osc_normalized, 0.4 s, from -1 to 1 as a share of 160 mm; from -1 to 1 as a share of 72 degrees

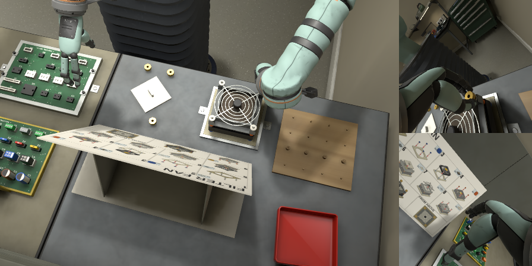R 462 15 245, 0 0 -100, 100 0 0, 81, tips 13 -10 103, 18 89 104, 3 90 105. L 338 406 97, 0 1 -100, 90 43 0, 13, tips 13 -25 104, 20 -51 105, 5 -51 105. Base. Camera 843 374 933, -38 -10 -92, -25 97 0

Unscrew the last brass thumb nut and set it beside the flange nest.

[-0.002, 0.001, 0.001, 0.000, 0.000, 0.000, -1.00, 0.000, 0.000, 0.000, 0.000, 0.000, 0.000, 0.000, 0.000, 0.000, -0.003, -0.003, 0.000, -0.001, -0.003, 0.656, 1.00, -0.004, -0.007, -0.001, 0.000, 0.000, 0.000, 0.000, 0.000, 0.000, 0.000, 0.000, 0.000]
